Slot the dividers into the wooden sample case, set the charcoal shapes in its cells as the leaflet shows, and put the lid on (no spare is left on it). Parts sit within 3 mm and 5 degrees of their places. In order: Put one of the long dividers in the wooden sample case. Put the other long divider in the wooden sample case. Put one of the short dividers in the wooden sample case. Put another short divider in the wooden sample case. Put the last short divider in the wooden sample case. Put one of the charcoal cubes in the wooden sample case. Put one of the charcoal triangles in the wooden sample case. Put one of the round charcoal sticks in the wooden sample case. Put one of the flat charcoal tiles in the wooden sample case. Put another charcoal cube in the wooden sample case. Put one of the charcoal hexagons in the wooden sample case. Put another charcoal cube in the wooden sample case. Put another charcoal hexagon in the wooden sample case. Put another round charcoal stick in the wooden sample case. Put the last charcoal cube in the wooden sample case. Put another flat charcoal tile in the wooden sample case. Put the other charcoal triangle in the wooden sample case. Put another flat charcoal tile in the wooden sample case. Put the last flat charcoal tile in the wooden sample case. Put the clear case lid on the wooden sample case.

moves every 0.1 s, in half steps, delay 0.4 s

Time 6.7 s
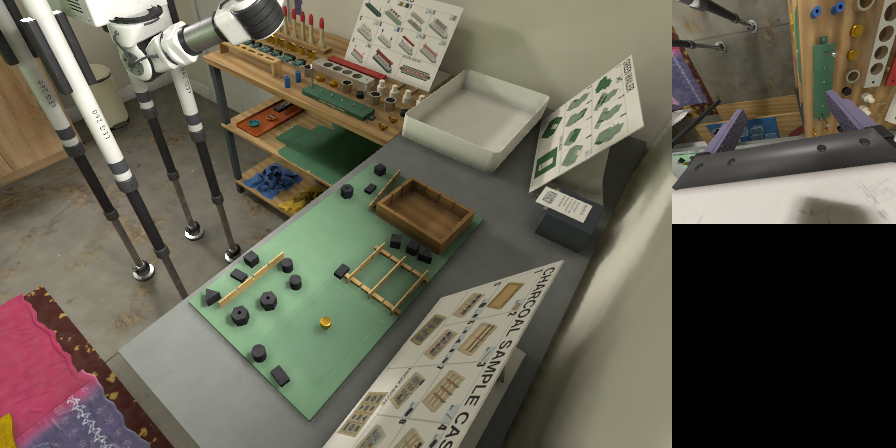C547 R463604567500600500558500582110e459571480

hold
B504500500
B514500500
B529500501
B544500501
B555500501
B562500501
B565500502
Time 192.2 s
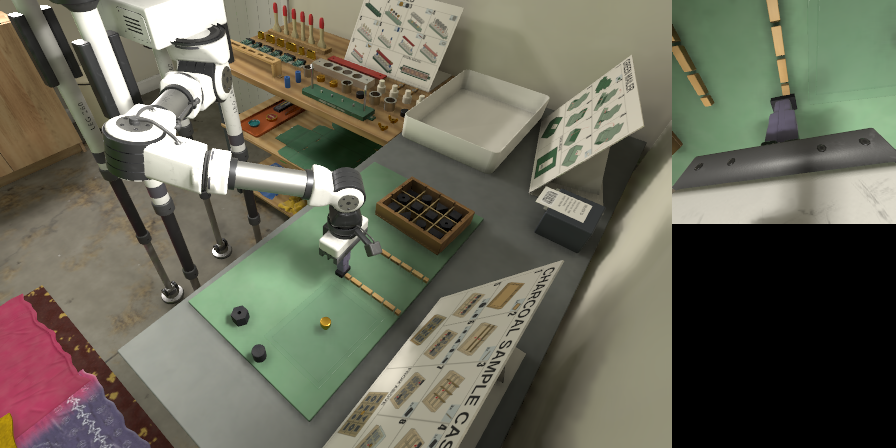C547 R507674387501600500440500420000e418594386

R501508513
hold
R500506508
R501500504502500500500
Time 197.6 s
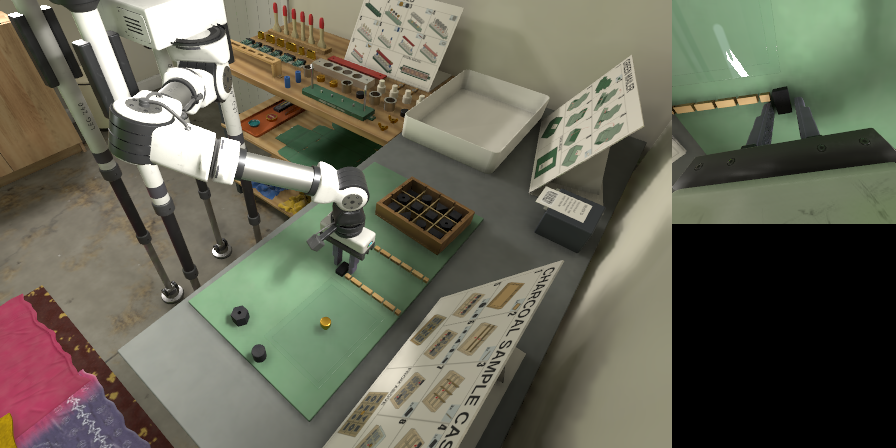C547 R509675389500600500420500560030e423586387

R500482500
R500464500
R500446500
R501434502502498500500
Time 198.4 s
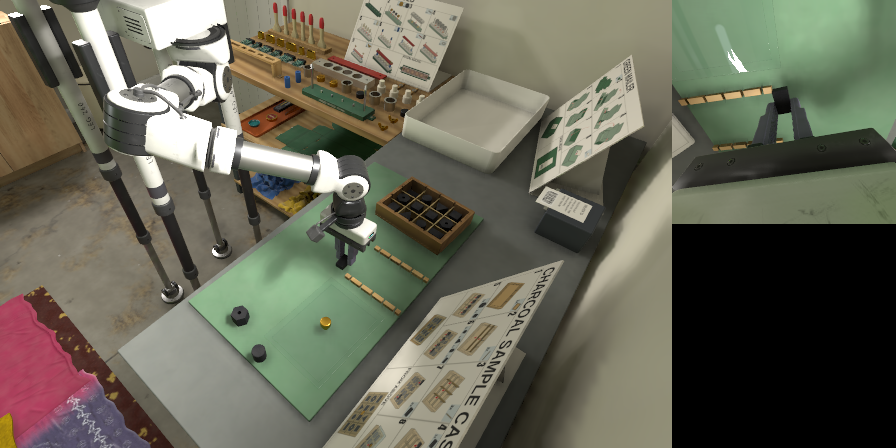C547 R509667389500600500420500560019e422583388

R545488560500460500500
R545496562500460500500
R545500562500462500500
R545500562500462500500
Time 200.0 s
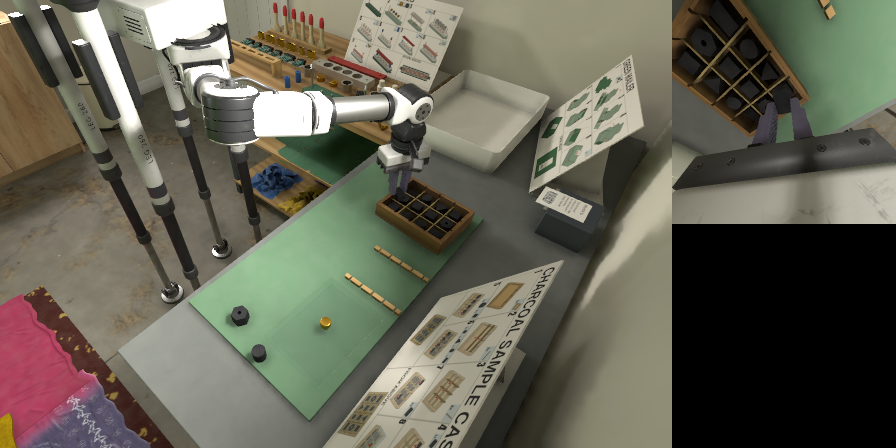C547 R541656434500600500408500461019e458583395

R528532537500470500500
R517530523500480498500
R507518512500490498500
R503508505
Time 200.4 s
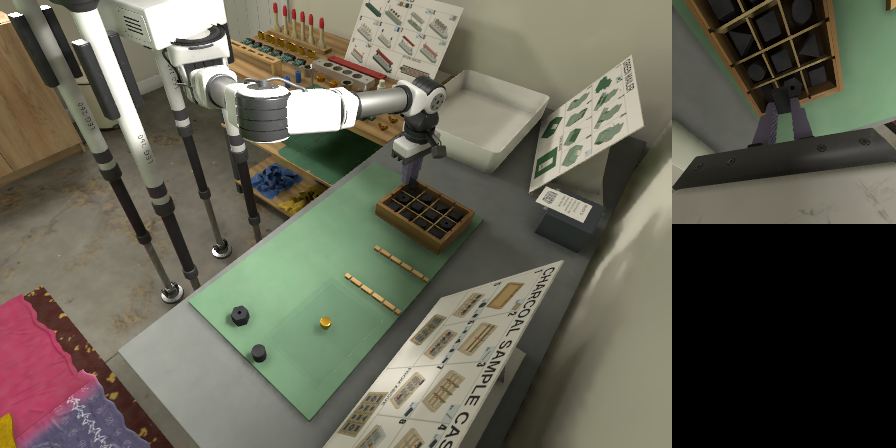C547 R550658446500600500421500438019e471586401

hold
hold
R499516498
R499530498
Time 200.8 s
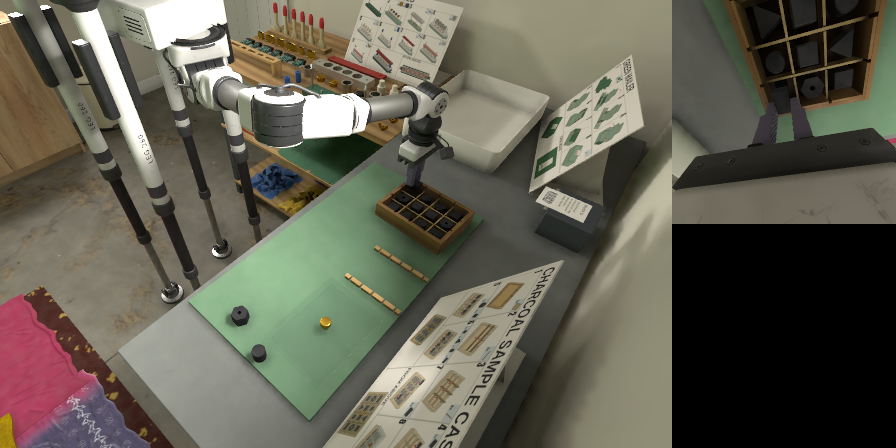C547 R553663451501600501430501429019e476590404

R499536498
R500526500
R500516500
hold
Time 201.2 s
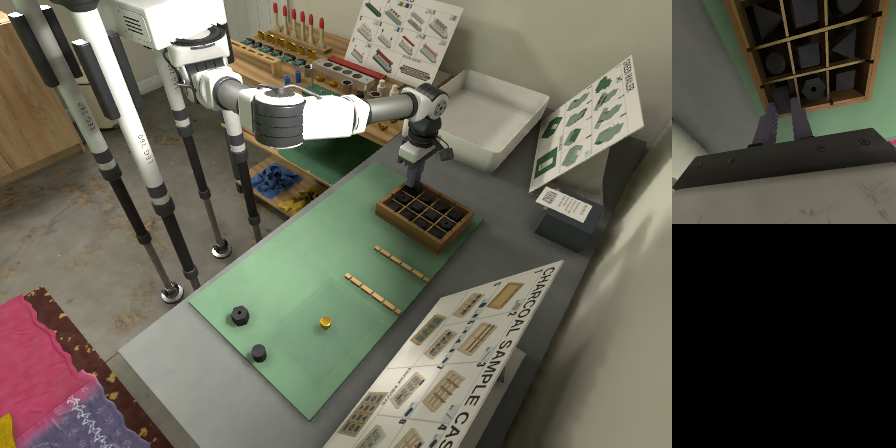C547 R553665451501600501430501429019e476590404

R500500500
hold
R500500500500500502503
hold
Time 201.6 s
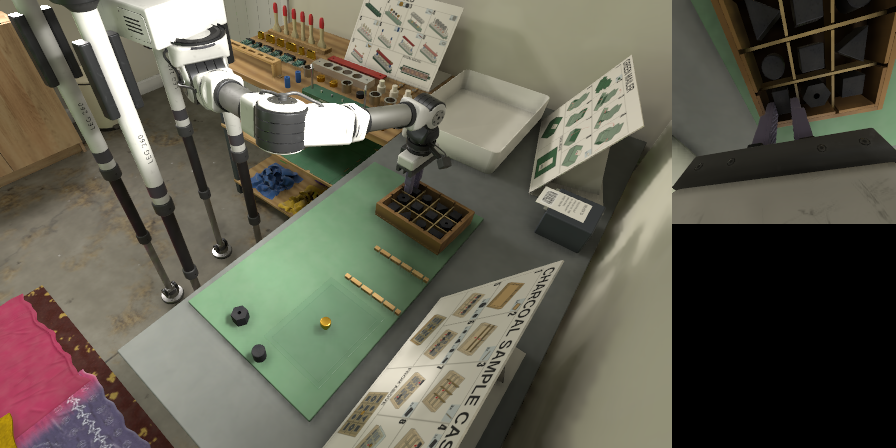C547 R553670451501600501430501429019e477593404

hold
hold
hold
hold
R500482500
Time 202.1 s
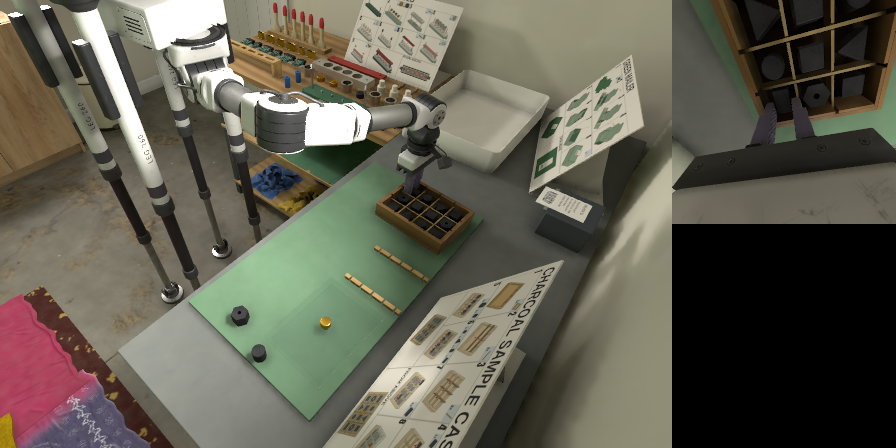C547 R553670451500600500430500429022e477593404

R499464498500498498500
R495458478500492498500
R488464454500488500500
R481474426500482502500
R476484410500478500500
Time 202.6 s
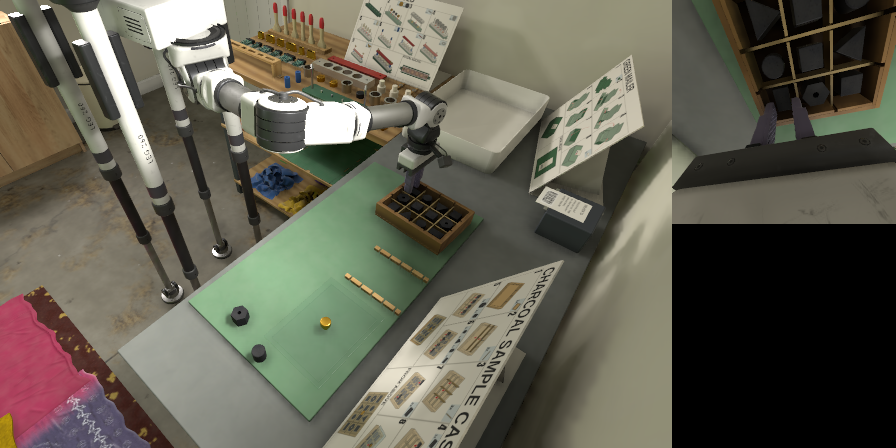C547 R554668451500600501430500429022e477593404

R475494406500476500500
R478500412500478500500
R480506427500482500500
R484506445500488500500
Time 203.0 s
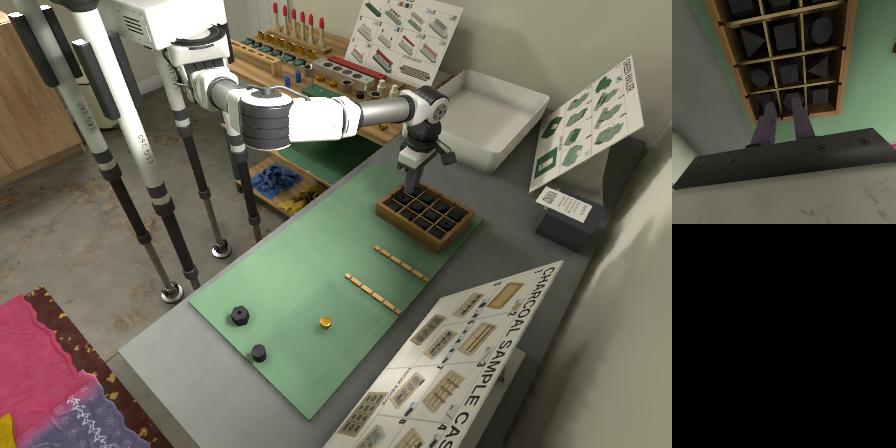C547 R551661440500600500437500422022e471589401

R491504469
hold
hold
hold
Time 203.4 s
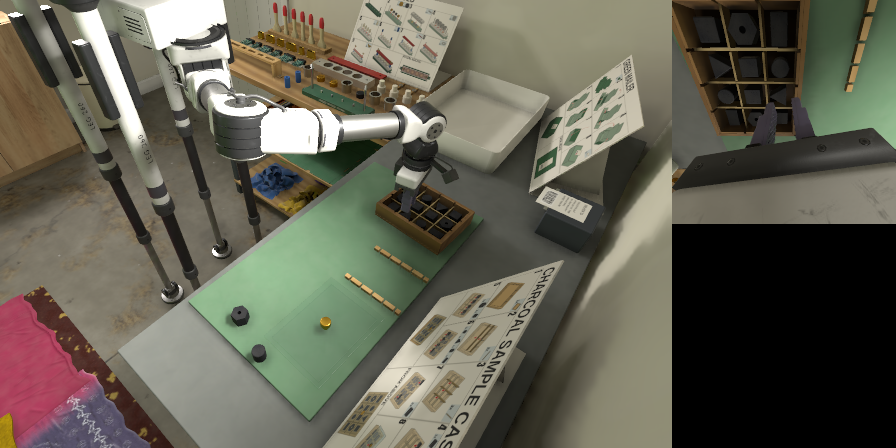C547 R546661423501600501449501414022e461590395

R487488478
R471480456500498500500
R455480432
R444488417
R438494407
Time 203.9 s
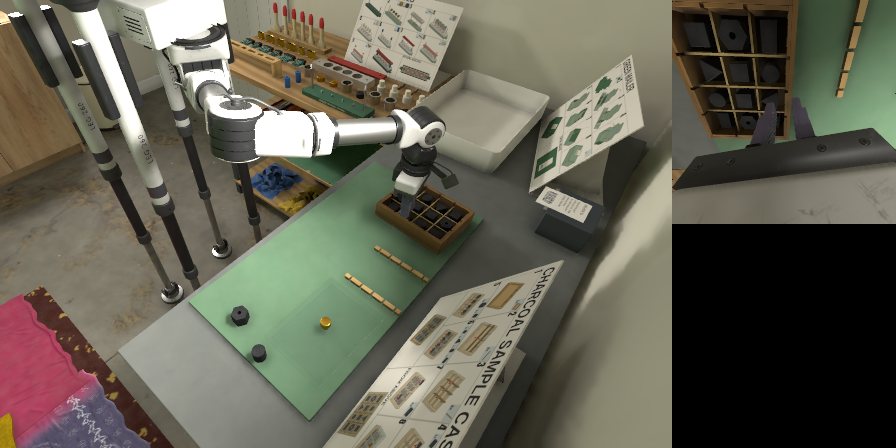C547 R546661421500600501450501413022e459590394

R438498407500498500500
R438500407
R438502407e431508488
R436500407e434510491
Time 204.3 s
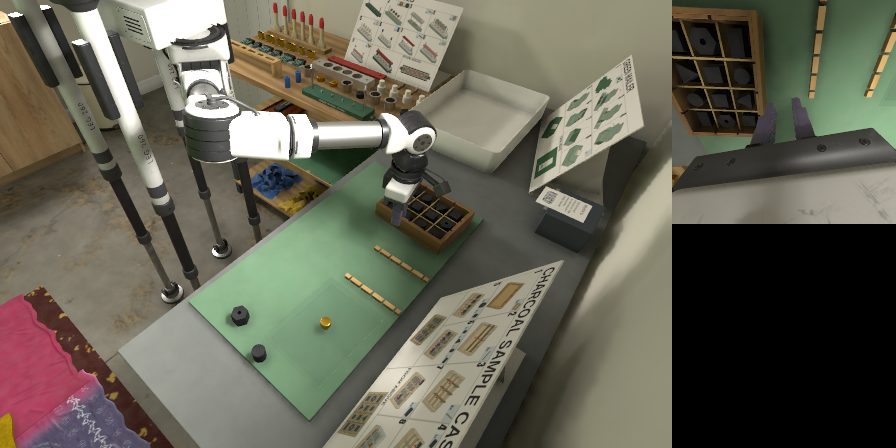C547 R537658409501600501451501413022e448588390

R438500407500498502500
R438500407
R438500407
R436502407500498500500
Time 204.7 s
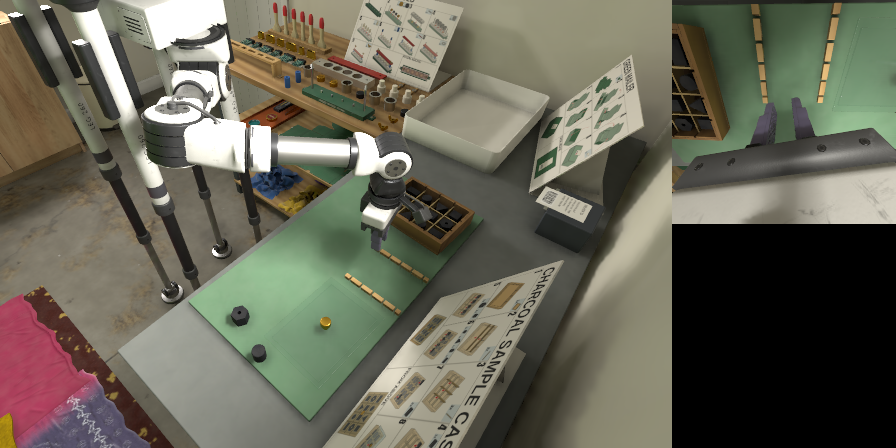C547 R525658390501600501452501412022e434589387

R439504410
R445514419
R456522434
R468530453
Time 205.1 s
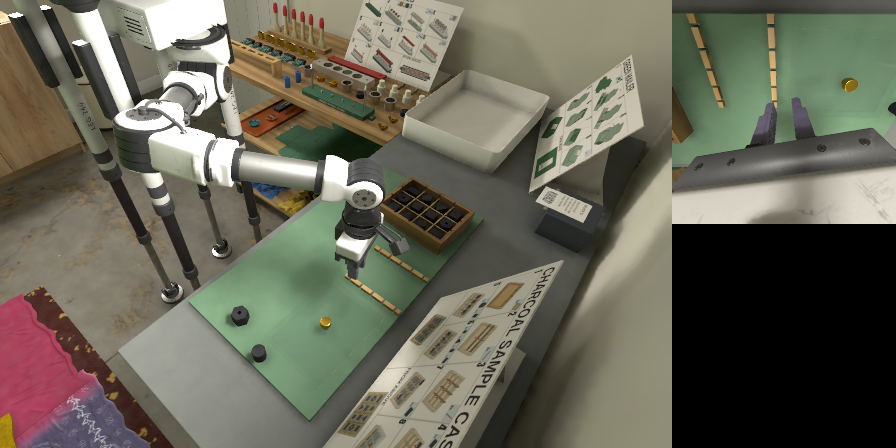C547 R512658371500600501453501412022e423590387

R481530469
R489520485
hold
R500500500
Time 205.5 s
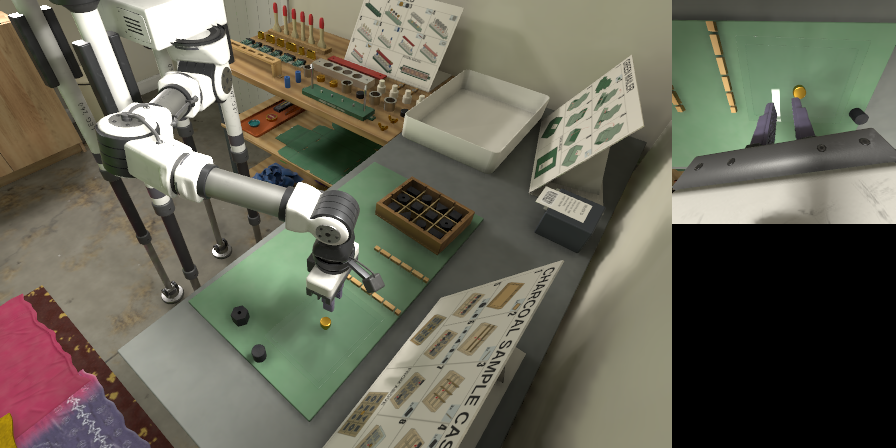C547 R501660354500600501453501412022e416593386

hold
R500500500498500500508
R500500500
hold
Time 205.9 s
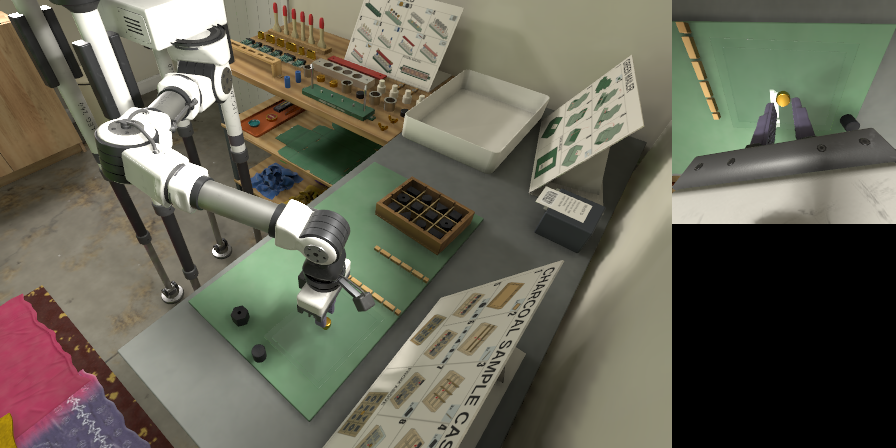C547 R498664350500600501453501412022e415595386

hold
hold
R500508502
R500516502
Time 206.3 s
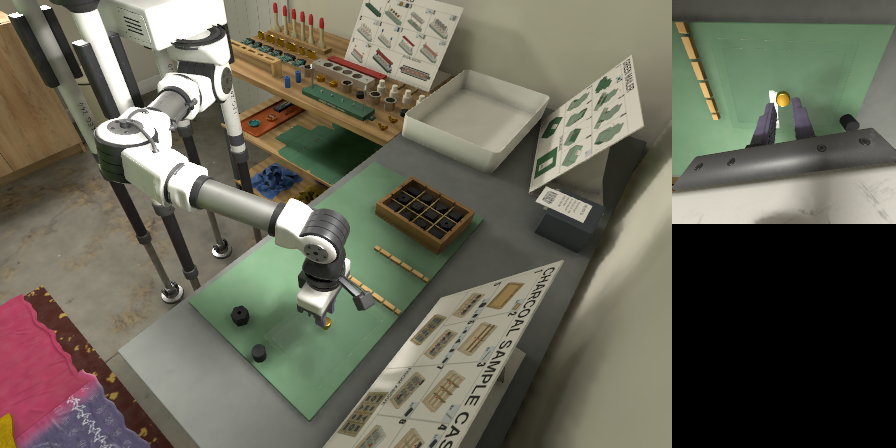C547 R498664350501600500453500412022e415595386

R500520500
R500520500
R500520500
R500520500
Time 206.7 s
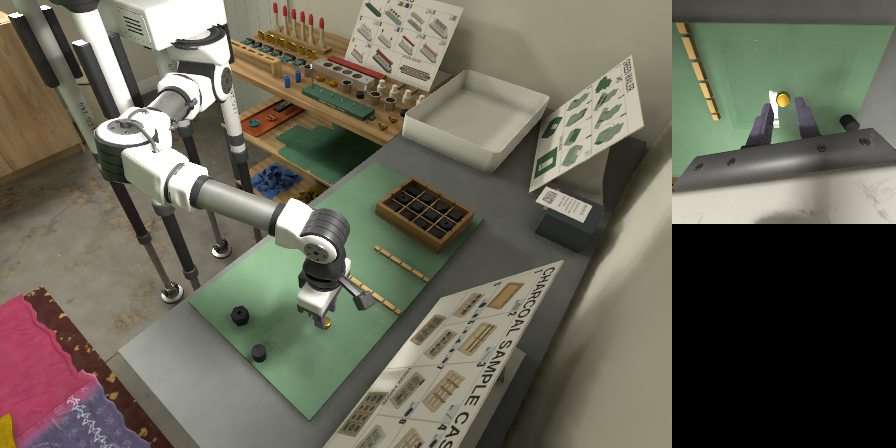C547 R498665350501600500453500412030e415595386

R500520500
R500518500
R500512500
hold
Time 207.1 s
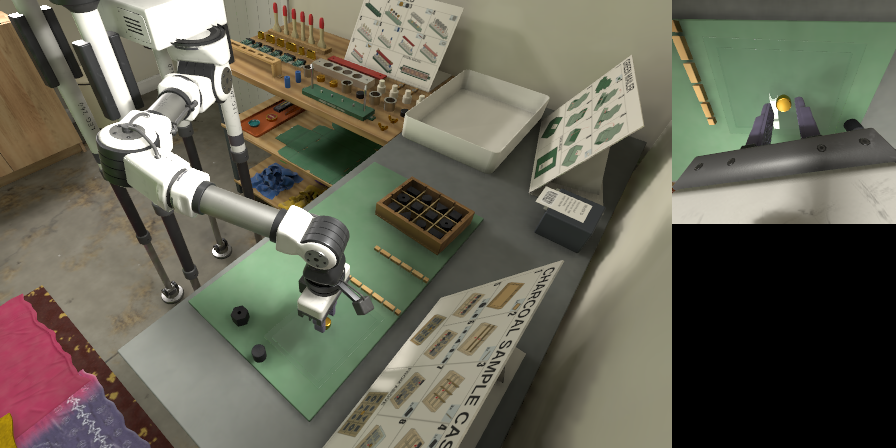C547 R498669350501600500453500412030e415597386

hold
hold
R500500500500500500469
hold
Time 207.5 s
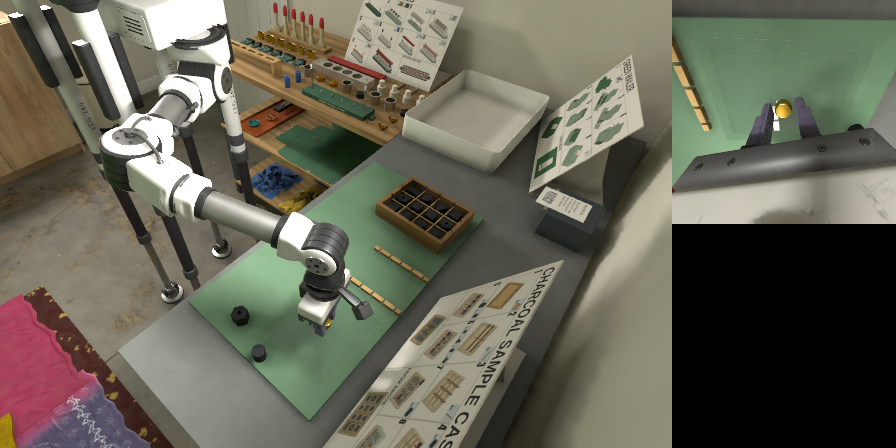C547 R498672350501600500453500412030e415599386

hold
hold
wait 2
R500490500
R500472500
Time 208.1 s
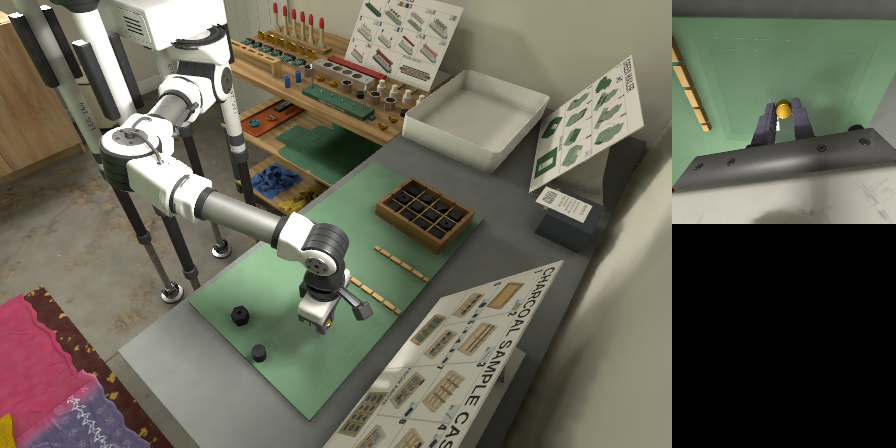C547 R498673350501600500453500412021e415599386

R500450500
R500434500
R508426510500492500500
R522428528500478500500
R538442548500466502500
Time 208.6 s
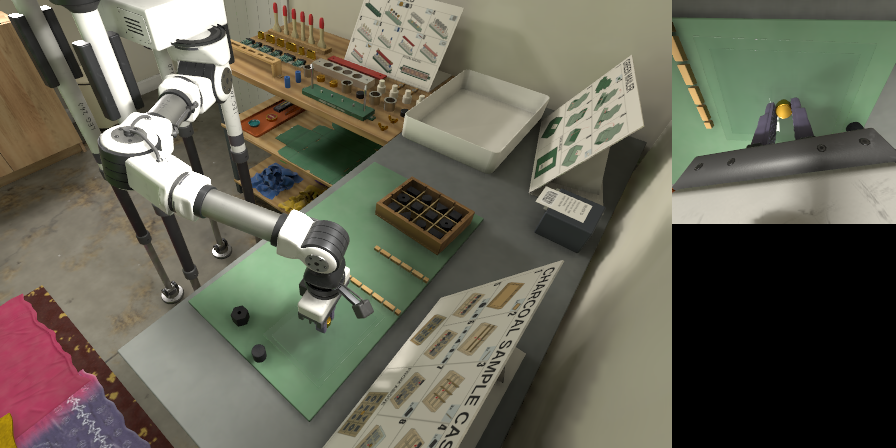C547 R498670350501600500453500412021e415598386

R549462563500462502500
R554480568500462502500
R557490573500460502500
R557496573500460500500
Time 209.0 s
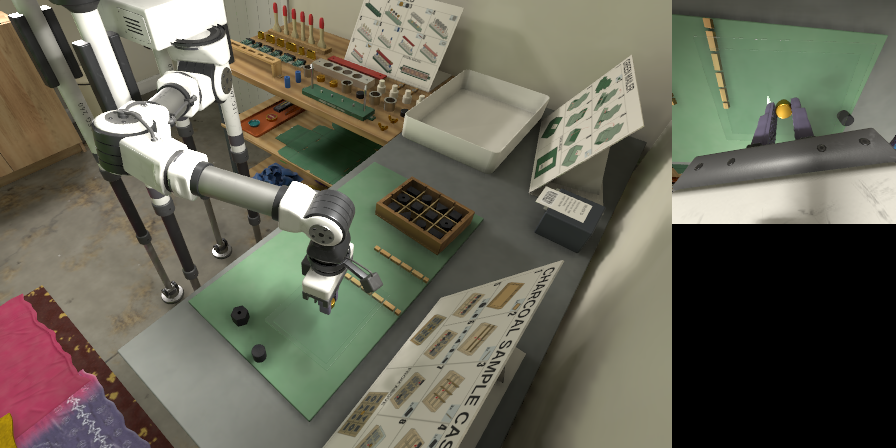C547 R501656354501600500462500407021e415591387

R557498573502462500500
R555498573502462500500
R557498573500462502500
R557498573498462501500
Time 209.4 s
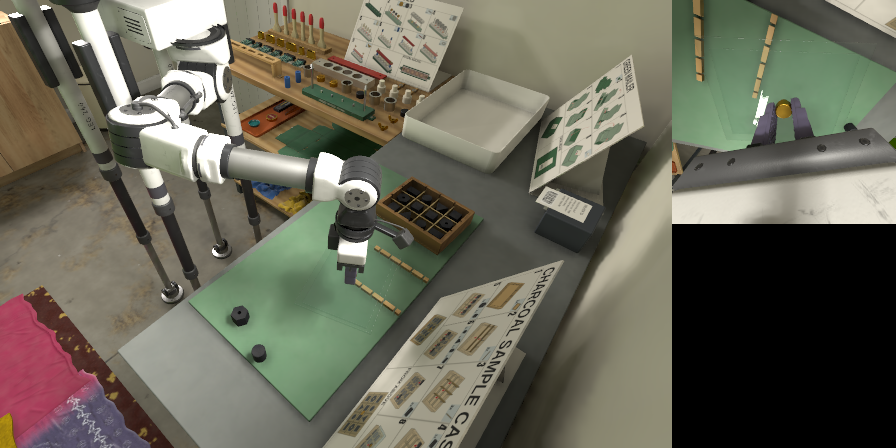C547 R512652368499600499490499401021e422588387

R557498573498462500500
R557498573500460500500
R557498573500460500500
R557498573500462500500
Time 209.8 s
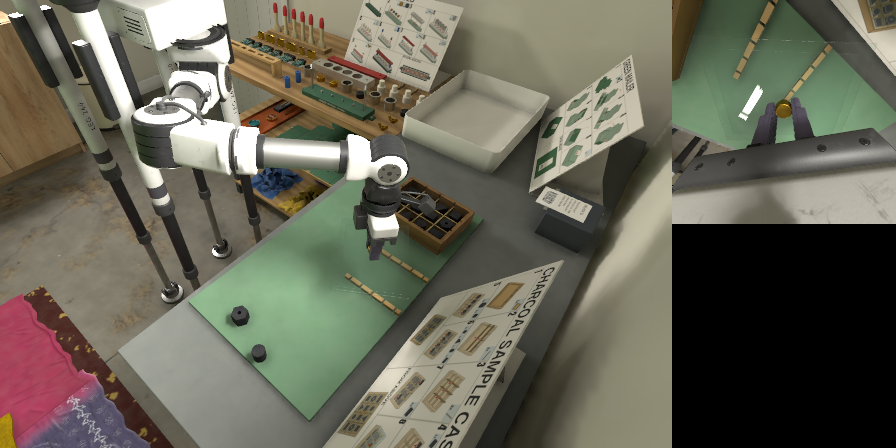C547 R523652383498600499517499401021e432588387

R557496573500462500500
R557496573500462500500
R557496573498462500500
R557498573498462500500
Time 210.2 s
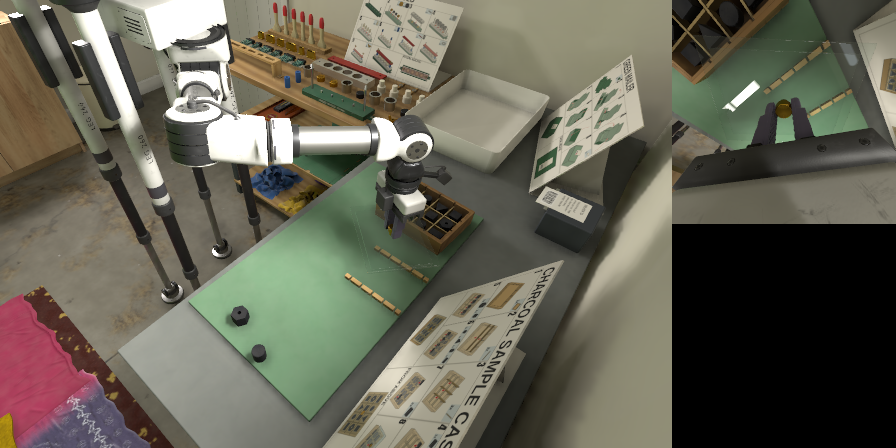C547 R535652397499600498543499410021e444589389

R557500573498462500500
R553508570498462500500
R547518562498464500500
R538526548500472500500
